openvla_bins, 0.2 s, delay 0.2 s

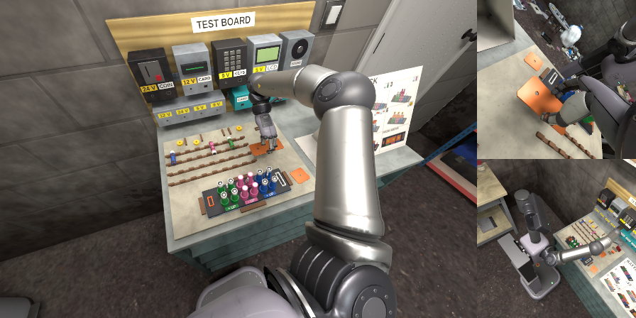R 102 -51 617, 0 61 79, 30 75 -59, 39, tips 11 14 104, 20 64 105, 6 66 105, -8 36 47. Base. Head -25 52. Camera 1385, 0 -61 -79

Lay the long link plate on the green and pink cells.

107 148 103 127 127 126 78 128 128 128 128 128 128 128 128 128 128 128 128 128 128 128 128 128
